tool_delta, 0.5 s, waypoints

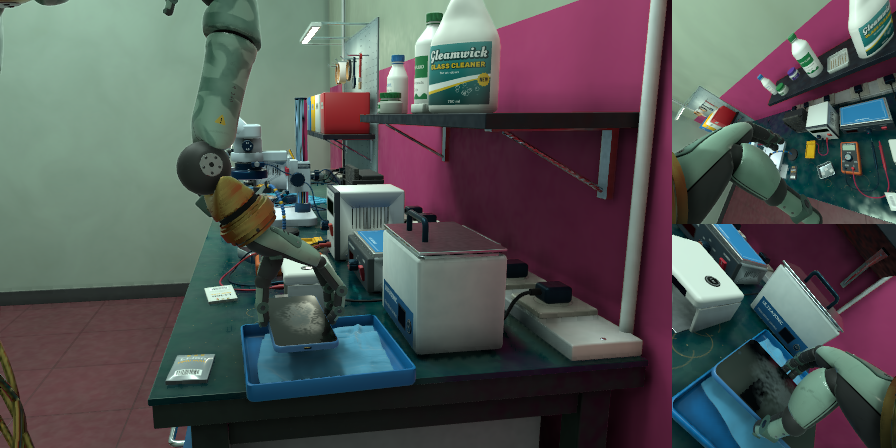R -48 229 618, 0 100 1, 98 0 21, 64, tips 12 2 104, 18 78 105, 3 79 105. L -220 -158 916, 0 100 0, -59 0 -81, 81, tips 13 10 103, 18 -89 104, 3 -89 105. Camera 1045, 0 19 98, 100 1 0

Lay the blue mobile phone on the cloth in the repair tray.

R489523531500500500485t501524499i500485500m500491500 L500500500
